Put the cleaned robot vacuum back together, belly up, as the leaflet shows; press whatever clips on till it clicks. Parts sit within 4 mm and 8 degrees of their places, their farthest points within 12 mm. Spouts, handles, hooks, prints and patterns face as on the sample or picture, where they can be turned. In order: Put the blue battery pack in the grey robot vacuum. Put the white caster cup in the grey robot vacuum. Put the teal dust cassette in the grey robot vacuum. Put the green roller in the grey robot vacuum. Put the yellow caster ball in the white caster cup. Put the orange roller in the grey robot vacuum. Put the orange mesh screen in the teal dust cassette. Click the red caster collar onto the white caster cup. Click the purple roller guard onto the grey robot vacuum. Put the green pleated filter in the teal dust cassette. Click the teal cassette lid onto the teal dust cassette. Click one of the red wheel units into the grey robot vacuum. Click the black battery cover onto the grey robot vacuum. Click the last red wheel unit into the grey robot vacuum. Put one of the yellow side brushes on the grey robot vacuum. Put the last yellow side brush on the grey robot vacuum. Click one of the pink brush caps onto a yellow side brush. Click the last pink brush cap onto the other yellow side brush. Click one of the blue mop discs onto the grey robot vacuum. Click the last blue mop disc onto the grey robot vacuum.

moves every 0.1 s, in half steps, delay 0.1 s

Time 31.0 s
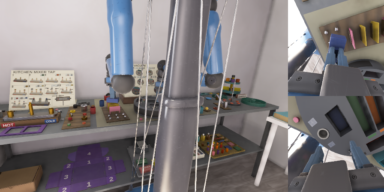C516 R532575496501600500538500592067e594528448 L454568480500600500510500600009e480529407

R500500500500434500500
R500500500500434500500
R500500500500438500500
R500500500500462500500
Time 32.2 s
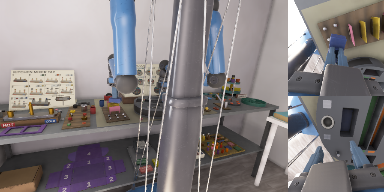C516 R537575498501600500484500599067e599528450 L459569481501600500510500600009e485529409

B501456499
B500451499
B500448500
R501500498 B501446500
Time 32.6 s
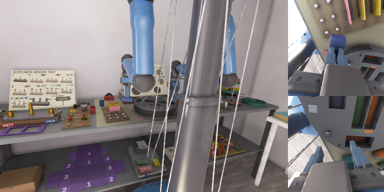C516 R560575506501600500484500599067e622528458 L481568490500600500510500600009e508529417

B501446500
B500446500
B500448500
B500451499
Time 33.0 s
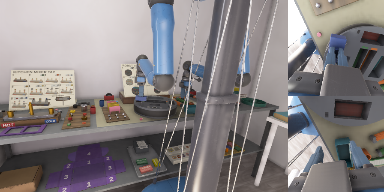C516 R582575514501600500484500599067e645528466 L504568498500600500510500600009e530529425

B501456499
B501462500
B500469500
B500477500
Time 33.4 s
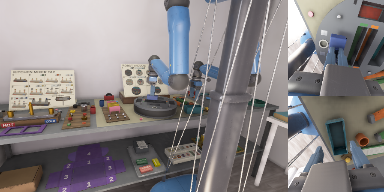C516 R598575520500600500484500599067e658528471 L519568504500600500510500600009e543529430

B500485500
B500493500
hold
hold
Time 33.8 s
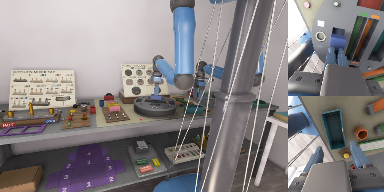C516 R603575521500600500484500599067e665528473 L525568505500600500510500600009e550529433

hold
hold
hold
R504526501 L503510503
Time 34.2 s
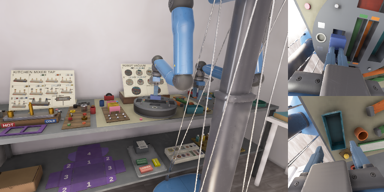C516 R602575521501600500484500599067e665528473 L524568505500600500510500600009e550529433

R504550501499500502500 L501522504
R502554501 L499526504500498500500
R500544500 L499522502
R500524500 L500512500
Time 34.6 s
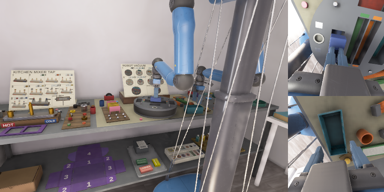C516 R603585522500600500484500599067e665527472 L524573506500600499509500600009e550529432

R500508500
hold
hold
R500498500500498500500
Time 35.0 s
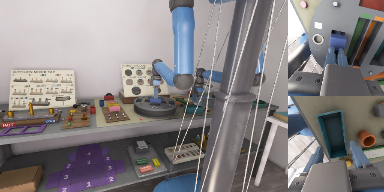C516 R603587522500600500484500599067e665527472 L524574506500600500509500600009e550529432

hold
hold
L498498499
hold
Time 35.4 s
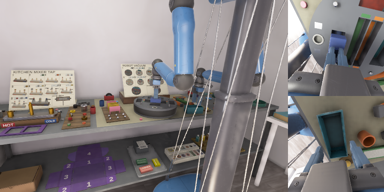C516 R603587522500600500483500599067e665527472 L524574506500600500509500600009e550529432

hold
hold
L499512502
L499524502501500498500
L500530500
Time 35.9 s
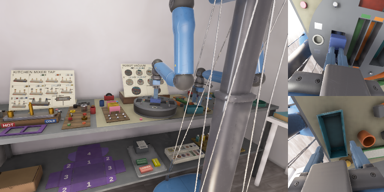C516 R603587522500600500483500599067e665527472 L524575506500600500509500600009e550529432

L500530500
L500530500
L500532500
L502534501
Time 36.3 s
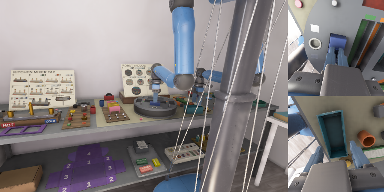C516 R603587522500600500483500599067e665527472 L523582506501600500509500600009e551528432

L502536501
L502536501
L502532501
L502520501
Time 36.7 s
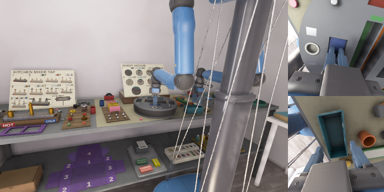C516 R603587521500600500483500599067e665527472 L524588506501600500509500600009e551528432

L502510501
hold
hold
L502506501501500496510
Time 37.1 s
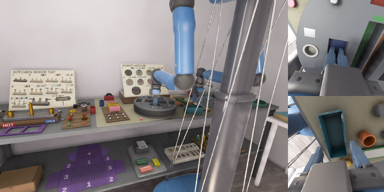C516 R603587521500600500483500599067e665527472 L524590506500600500509500600009e551528432

L502500501501500496507
hold
hold
hold
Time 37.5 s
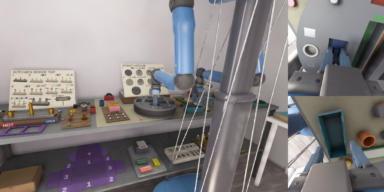C516 R603587522500600500483500599067e665527472 L524590506501600500509500600019e551528431

L499500502500500500500
hold
hold
hold
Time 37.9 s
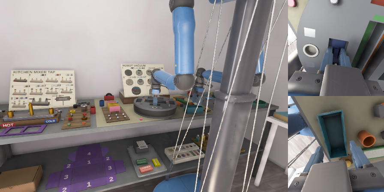C516 R603587522500600500483500599067e665527472 L524590506501600500509500600019e551528431

hold
hold
hold
R498514499
R496528499502502501500
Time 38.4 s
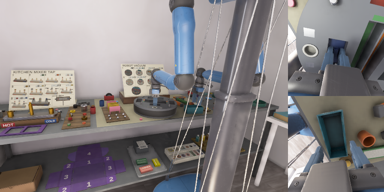C516 R603588522500600500483500599067e665527472 L524590506501600500509500600016e551528432

R496530501
R498526499500500500500
R500514500
R500504500
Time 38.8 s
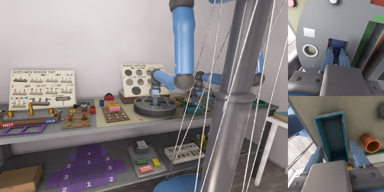C516 R602593521500600500484500599067e665528473 L524590506501600500509500600016e551528432

hold
R500500500500500500484
hold
hold
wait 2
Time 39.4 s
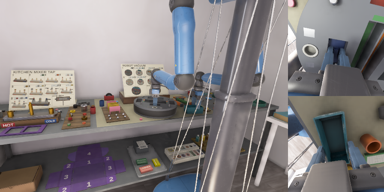C516 R602593522500600500484500599057e665528473 L524590506501600500509500600016e551528432

hold
R500500500500500500493
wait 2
R500468500 L500484500
R500434500 L500468500500500500520
R500412500 L500458500
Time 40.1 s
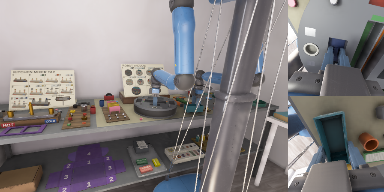C516 R602589522500600500484500599057e665528473 L524587506501600500509500600016e551528431

R497404501 L501454498
R483408517501504503500 L500452500
R465422534502506505500 L499458502499500502500
R445452555504508506500 L497476501
